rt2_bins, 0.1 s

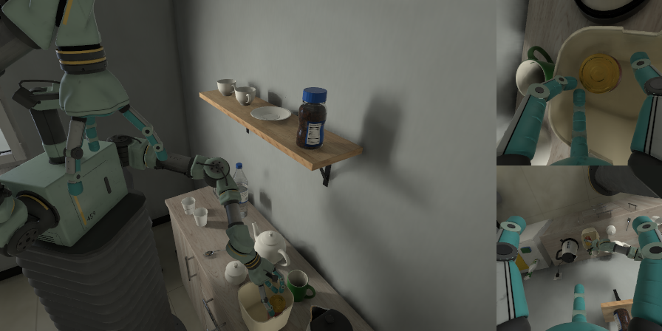R 407 -218 774, 0 0 -100, 0 100 0, 142, tips 0 -82 147, 71 41 147, -71 41 147. L 676 73 119, 56 2 -83, -8 -99 -7, 53, tips 0 79 147, 10 -6 147, -10 -6 147. Camera 737 -566 1008, -22 84 -51, 97 25 0

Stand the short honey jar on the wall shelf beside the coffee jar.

0 128 128 128 128 128 128 0 128 128 128 128 128 128 128 128 128 129 127 124 128 128 128 161 128 128 128 128 128 128 128 128 128
